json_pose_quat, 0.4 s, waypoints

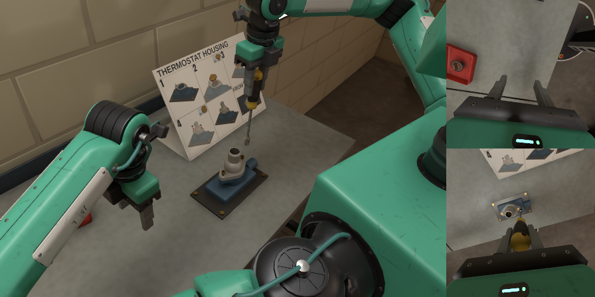R 492 -29 322, 1 -1 -100, 13 -99 1, 33. L 375 341 221, 1 -1 -100, -97 -25 -1, 60. Base. Camera -11 444 738, 58 -46 -67, -57 -82 6
{"right": {"position": [0.492, -0.029, 0.322], "rotation": [0.004, 0.998, 0.066, 0.002], "gripper": 0.033}, "left": {"position": [0.375, 0.341, 0.221], "rotation": [0.001, -0.790, 0.613, -0.007], "gripper": 0.060}, "base": [0.000, 0.000, 0.000]}

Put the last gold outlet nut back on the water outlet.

{"right": {"position": [0.491, -0.018, 0.299], "rotation": [0.001, 0.998, 0.069, 0.002], "gripper": 0.023}, "left": {"position": [0.376, 0.339, 0.221], "rotation": [0.002, -0.790, 0.613, -0.005]}, "base": [0.000, 0.000, 0.001]}
